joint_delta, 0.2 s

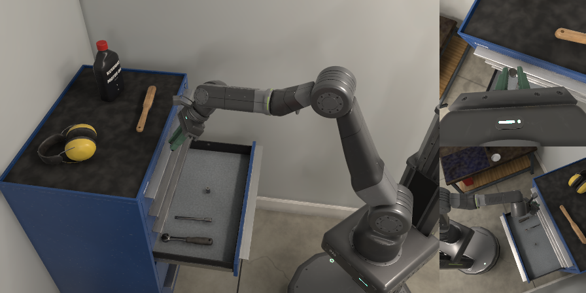R joints 57 39 59 29 52 131, 461 -566 441, 60 -22 -77, -34 -94 0, 19. Torso joints 374. Camera 898 318 1362, -41 -59 -69, -81 58 -1

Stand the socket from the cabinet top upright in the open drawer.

R530484574538469430481
